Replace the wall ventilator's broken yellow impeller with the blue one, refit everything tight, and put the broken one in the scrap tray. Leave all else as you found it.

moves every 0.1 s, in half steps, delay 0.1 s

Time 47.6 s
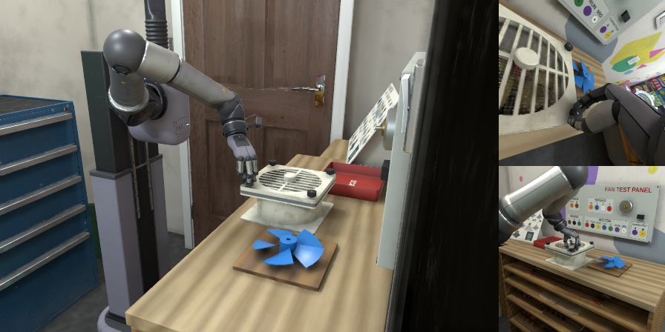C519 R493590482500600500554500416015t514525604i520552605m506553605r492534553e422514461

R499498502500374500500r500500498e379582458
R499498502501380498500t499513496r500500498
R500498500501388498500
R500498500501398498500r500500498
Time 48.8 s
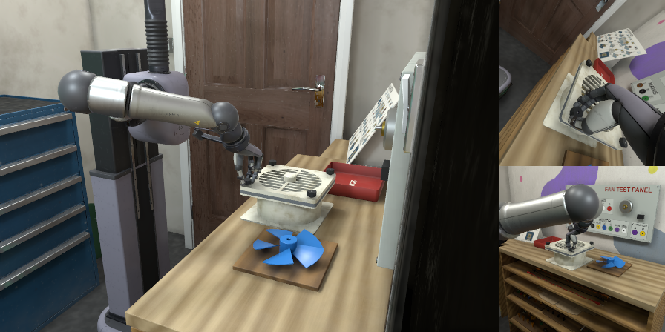C519 R493590482500600499550501587015t513526604i520553605m506553605r492535547e415529454

R501498502502370501500e606494515
R501498502502370501500
R501500502502372501500
R501498504500372500500t500511496i499494498m499493497
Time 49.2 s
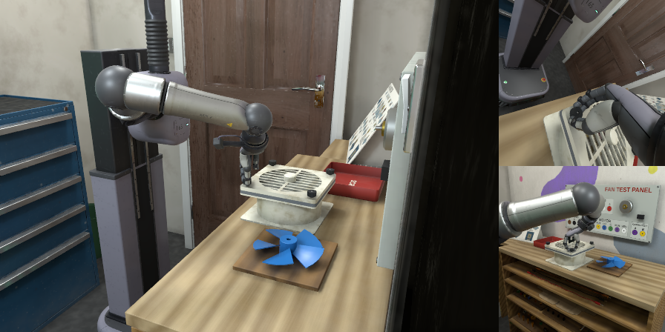C519 R493590482500600500473500596015t512526604i520552605m506553605r492536547e434528457

R499498504500378500500t500512496
R501498502500412500500t500513496
R499498502498454499500
hold
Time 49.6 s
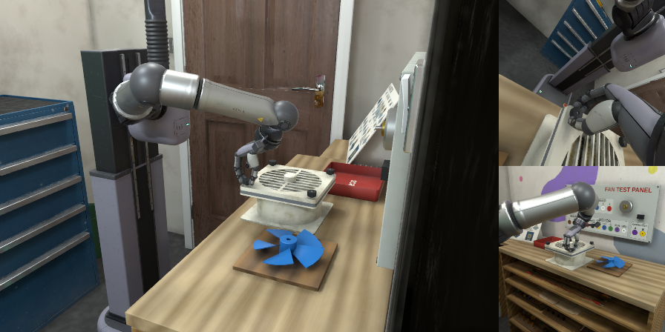C519 R493590482500600501420499560015t513525604i520552605m505553605r492536547e444527462

R499498504
hold
Rt499510497i499495499m500495498
R499498504500508500500t500504499i500498499m500498499
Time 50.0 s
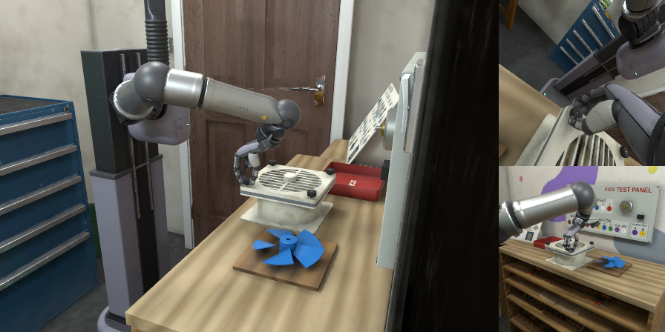C519 R493590482500600500418500557015t513525604i520552605m505553605r492536547e444527462

R499498502500522500500t500499500i500501500m500501500
R499498502500556500500t500498500i500502500m500502500
R499498502500592500500t500497500i500503500m500503500e443510472
R499498502500616500500t500497500i500504500m500504500
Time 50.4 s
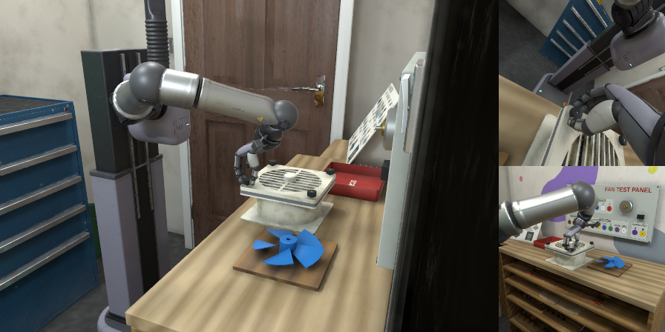C519 R493590482500600500438500579020t512522604i520555605m505555605r492536547e440528460

R499498502500624500500m500503500
R499498502500626500500i500503500m500503500r500499503
R499498504500626500500t500499500r500498505
R499498504500626500500r500498505e391520482
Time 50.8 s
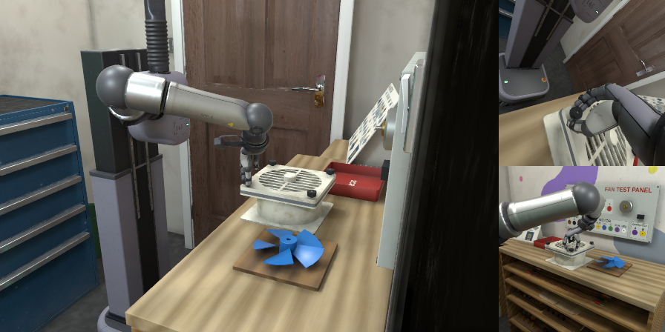C519 R493590481500600499511501599025t512521604i520558605m505558605r492535550e422529455

R499498504501626498500i500501500r500499505
R501498502501622498500
R501496504502618499500r500500503
R503496505502608499500
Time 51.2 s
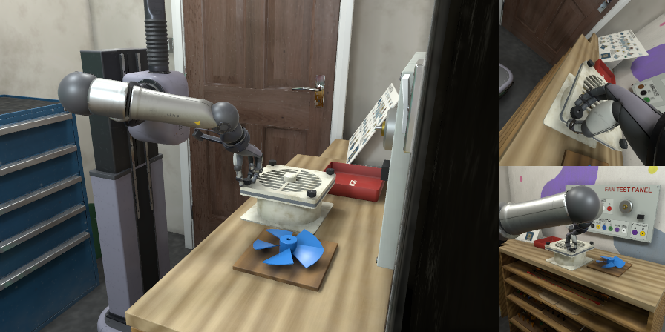C519 R493590481499600499577501564026t512520604i520559605m505559605r492534555e406531454

R501496504502600499500e465494507
R501498502501592498500e480494505
R501498502501588498500t500499500
R502498501501590498500e515474506
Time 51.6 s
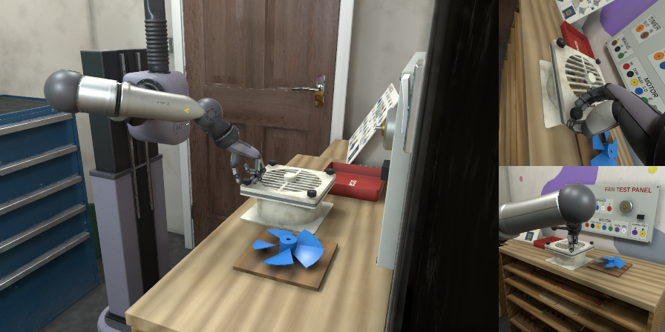C519 R493590482500600500599500511026t512520604i520559605m505559605r492534555e401530455

R504498501500598500500
R504498501500608500500e567442514
R504498501501618498500
R504498501501624498500
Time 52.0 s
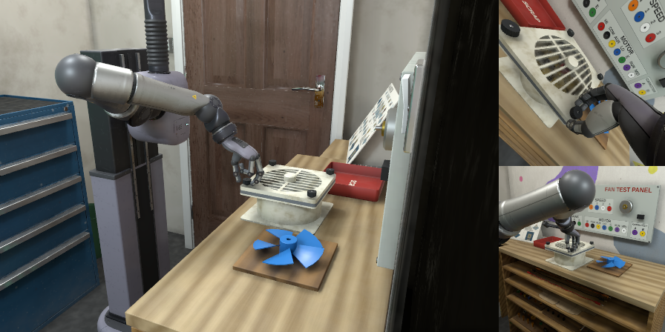C519 R493590482499600500586501449027t512519604i520559605m505559605r492534556e411520457

R502498501499628498500
R501498502499628498500
R501498502498628499500
R501498502500626500500
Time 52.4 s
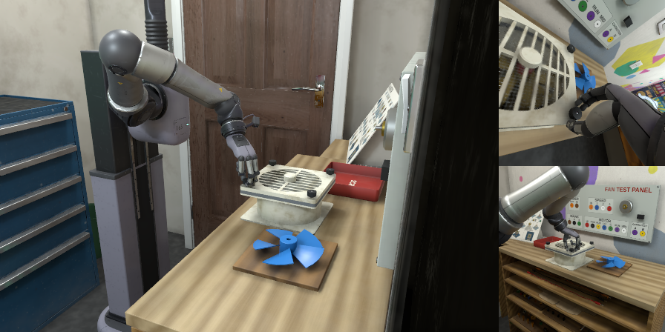C519 R493589481500600500524500403027t512519604i520559605m505559605r492534556e433510466

R501500504500624500500
R499500504500592500500e557504526
hold
R498498501500516500500
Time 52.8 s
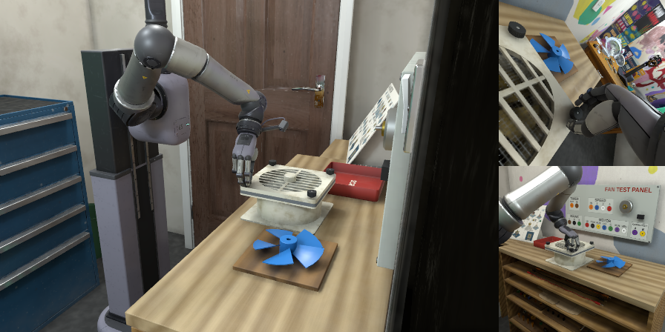C519 R493590482500600500466500406027t512519604i520559605m505559605r492534556e444509472

hold
hold
R501498502498498499500t500502500i500498500m500498500
R501498502500496500500t500504500i500496500m500496500
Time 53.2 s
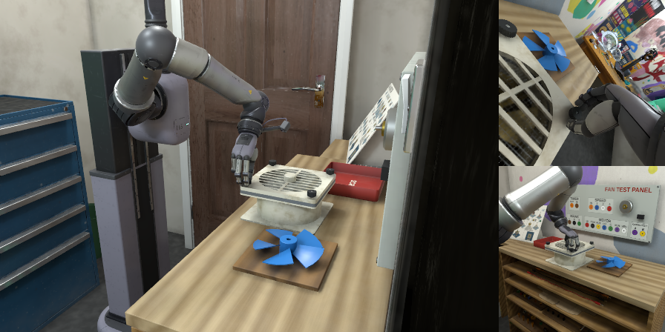C519 R493589482500600500464500407027t512520604i520559605m505559605r492534556e445509472

R499498502500496500500t500504500i500496500m500496500
R499498502500490500500t500504500i500496500m500496500
R499500502500454500500t500504500i500496500m500496500
R499500502500412500500t500501500i500496500m500496500e445498472
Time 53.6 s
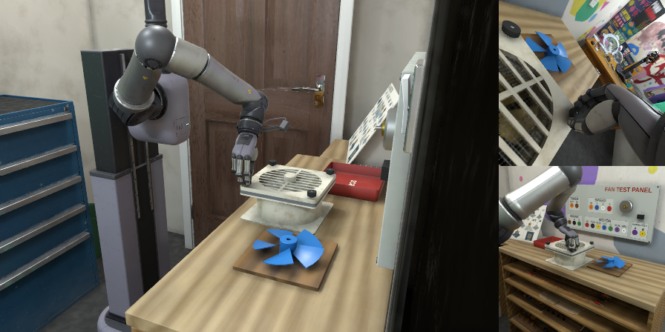C519 R493589482500600500474500403018t512524604i520554605m505554605r492534556e443509472

R499498502500384500500t501503499i500499499m500499499
R499498502501374498500t501509497i499497498m500497498r500500498
R499498502501372498500t501514496i499496498m500496498e386532446
R499498504498372499500t500513496r500500497
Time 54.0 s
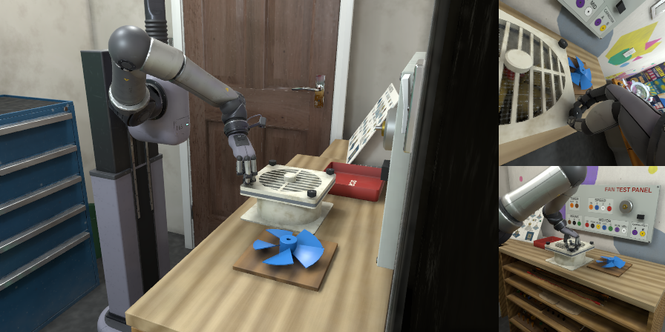C519 R493590482500600501546501411016t514525604i520553604m505553604r492534554e427511464

R499498502498372499500i499495499m500495498e375570449
R501498502498374499500t499512497i499494499r500500498
R501498502498380499500t499511497r500500498
R501498502499390498500r500500498e432566483
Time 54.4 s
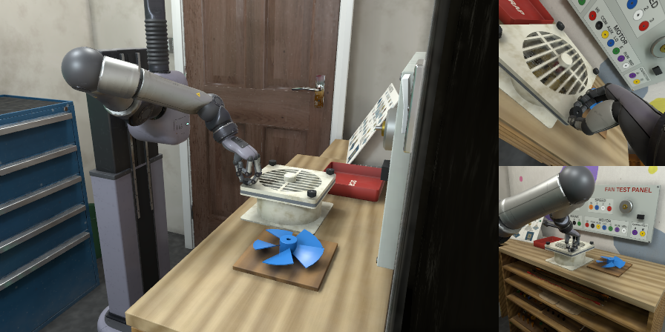C519 R493590482499600500595501469015t514526604i520553605m505553605r492534552e407523456

R501498502499402498500e454566485
R501498502501410498500r500500498
R501498502498410499500
R501498502498406499500t499510497i499495498r500500498
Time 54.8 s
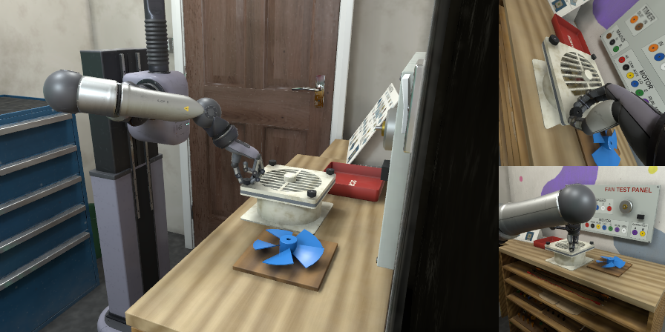C519 R493589482500600500596500527015t513526604i520553605m505553605r492534549e401531454

R501500502498396499500t499508498i500496499m500496499r500501498
R499500502500388500500t499511496i499495498m500495498
R501498502500380500500m500494498
R501498502502374501500r500501499
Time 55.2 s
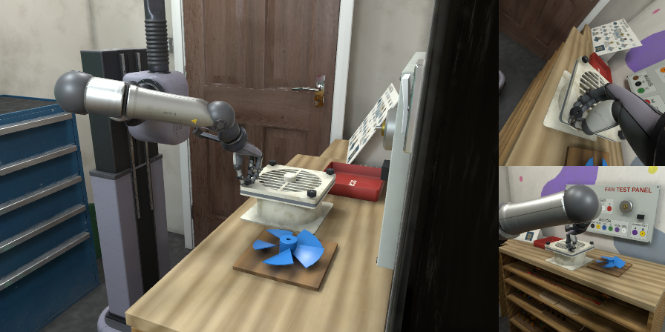C519 R493590481499600499559501581015t513526604i520553605m505553605r492535548e410530454

R501498502502370499500
R501498504502370499500
R501498504501370498500
R499498504500370500500
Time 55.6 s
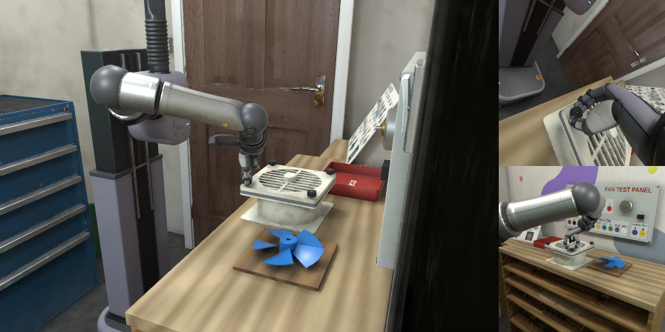C519 R493589481500600500483500599015t512526604i520553605m505553605r492535547e429528456

R499498504500372500500e591498532
R499498504500376500500
R499498502500412500500
R499498502498454499500
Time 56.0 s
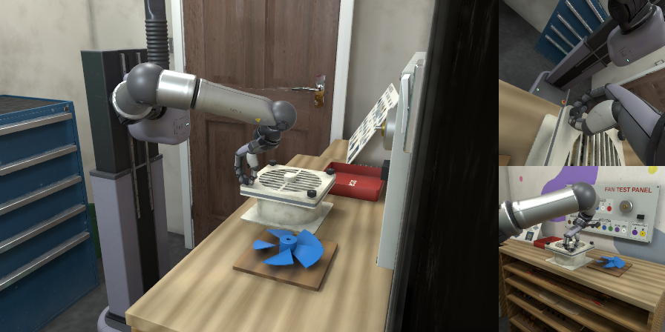C519 R493589482500600501422499562015t513525604i519553604m505552605r492535547e443527461

hold
hold
Rt499508498i500497500m500497499r500501500
Rt499506499i500498500m500498499
R499498502500508500500t500502500i500499500m500499500
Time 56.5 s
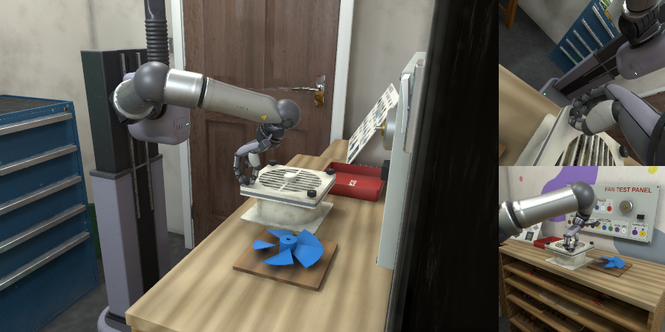C519 R493589482500600500418500557015t513525604i520553605m505553605r492536547e444527462

R499498502500522500500t500499500i500500499m500501500r500499500
R499498502500556500500t500498500i500502500m500502500r500499500
R499500502500592500500t500497500i500503500m500503500
R499500502500616500500
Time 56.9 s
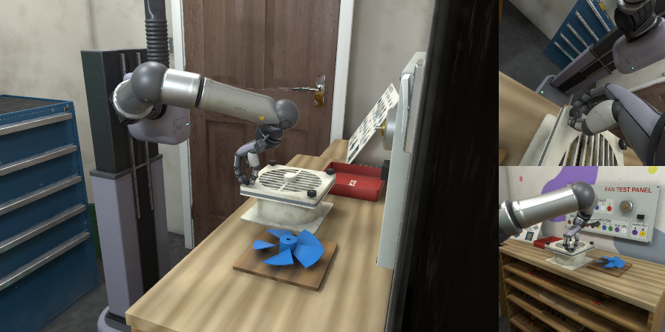C519 R493589482500600500432500573019t512523604i520555605m505555605r492535547e440527460

R498498501500626500500t500499500e405508467
R499496504500626500500t500499500i500501500m500502500r500499503
R499496504500628500500t500499500i500502500m500502500r500499504
R499498504500628500500t500498500m500502500r500499505
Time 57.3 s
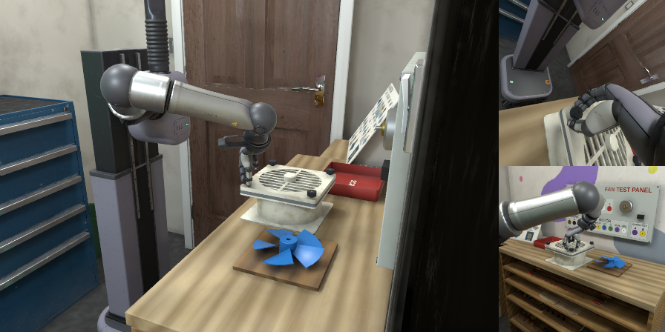C519 R493589481500600499502501600023t512521604i520557605m505557605r492535548e422528455

R499498504502626499500i500502500r500499505e397522490
R501498504502622499500m500501500r500499504
R501498504502618499500r500500503
R503496505501608498500
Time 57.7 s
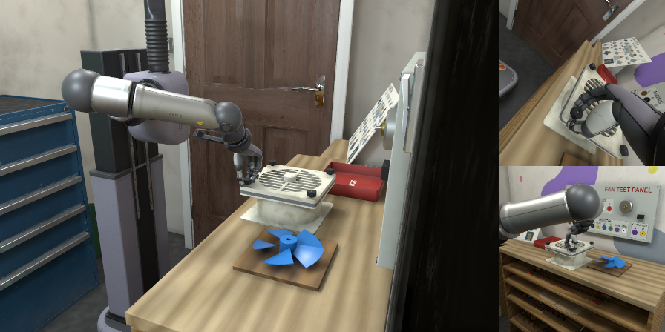C519 R493590481499600499572501570026t512520604i520559605m505559605r492533554e405531454

R503496505501600498500e465494507
R501498502501590498500r500500501e481512501
R502498501502584499500
R502498499501588498500e514488502
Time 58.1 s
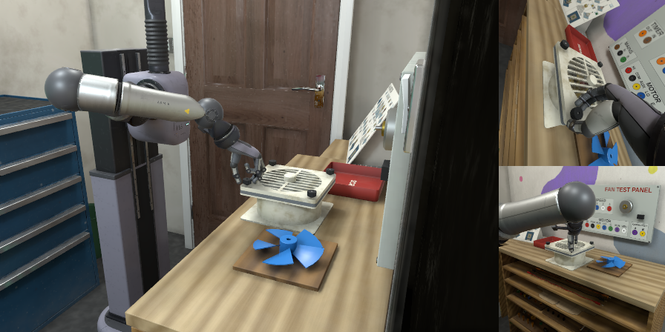C519 R493589482500600500599500517027t512520604i520559605m505559605r492534555e401531455

R502498501500594500500
R504498501500606500500
R504498501500618500500
R504498501501626498500
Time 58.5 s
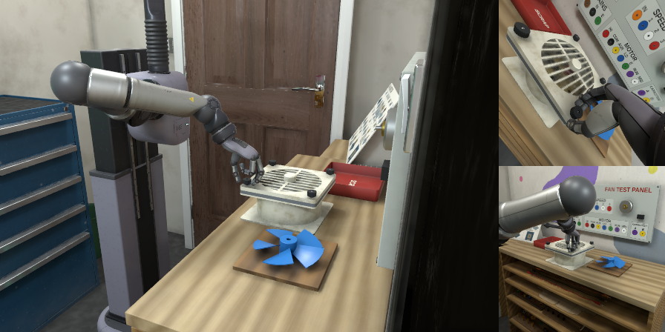C519 R493589482499600500591501458027t512520604i520559605m505559605r492534556e411521457

R503498503499628498500
R501498502499628498500
R501500502498628499500
R499500502498628499500
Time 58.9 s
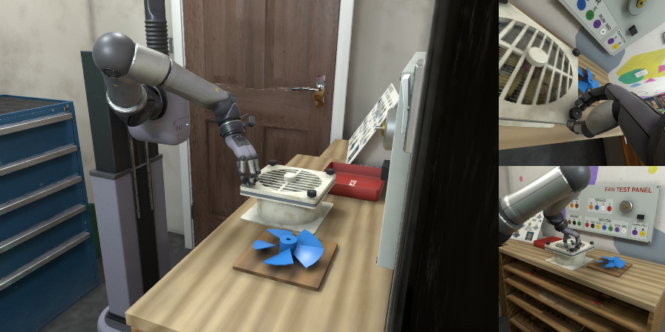C519 R493589482500600500534500406027t512520604i520559605m505559605r492534556e433510466

R499498502500626500500e586498543
R501498504500592500500
R499498504500548500500
hold
